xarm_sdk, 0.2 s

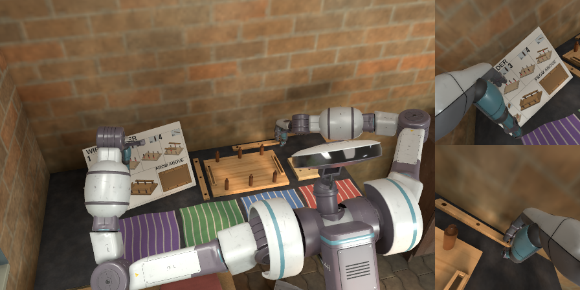R 835 -126 41, 15 0 -99, 99 0 15, 17, tips 21 39 153, 30 76 155, 6 76 154. L 593 613 247, 0 0 -100, -100 0 0, 119, tips 21 14 152, 30 -130 154, 6 -130 154. Base. Camera -582 509 1261, 76 -17 -63, -22 -97 -1
right.set_servo_cartesian([834.6, -126.2, 40.5, 171.2, -0.2, 90.2])
right.set_gripper_position(118)
right.move_thumb(21.2, 39.3, 153.5)
right.move_index(30.2, 76.1, 155.0)
right.move_middle(5.6, 76.5, 154.4)
left.set_servo_cartesian([593.4, 613.5, 247.0, 180.0, 0.1, -90.0])
left.set_gripper_position(850)
left.move_thumb(21.4, 13.5, 151.9)
left.move_index(29.9, -129.6, 153.6)
left.move_middle(5.8, -130.2, 154.5)
base.move(0.0, 0.0, 0.0)

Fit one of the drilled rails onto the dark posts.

right.set_servo_cartesian([842.7, -118.0, 35.5, 171.0, -0.3, 90.2])
right.set_gripper_position(120)
right.move_thumb(20.5, 38.8, 153.4)
right.move_index(30.3, 76.0, 155.0)
right.move_middle(5.3, 76.5, 154.4)
left.set_servo_cartesian([593.4, 613.4, 246.9, 180.0, 0.0, -90.0])
